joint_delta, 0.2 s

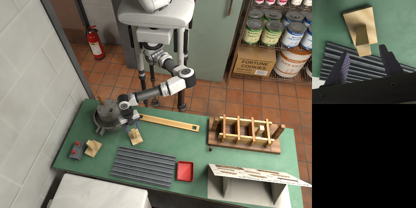R joints -50 106 90 116 -92 -85 -102, 711 -36 112, 17 13 -98, -59 80 0, 54. Torso joints 668. Base. Camera 1321 319 1321, -55 -17 -82, -22 97 -6

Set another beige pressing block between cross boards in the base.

R500483523501526515500500 T501 B500500500
